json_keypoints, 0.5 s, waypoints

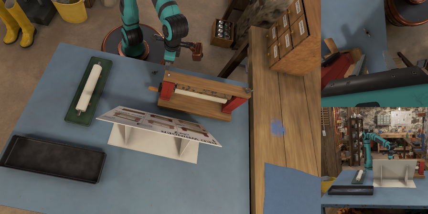R 435 320 93, 0 0 -100, -99 -11 0, 47. Camera 966 345 805, -38 0 -93, -25 96 10
{"arm": {"points": [435.0, 319.9, 213.3, 468.8, 323.7, 93.4, 402.1, 316.4, 93.2]}}

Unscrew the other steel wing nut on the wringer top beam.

{"arm": {"points": [437.9, 503.6, 310.0, 473.3, 507.5, 189.9, 401.6, 500.9, 190.1]}}
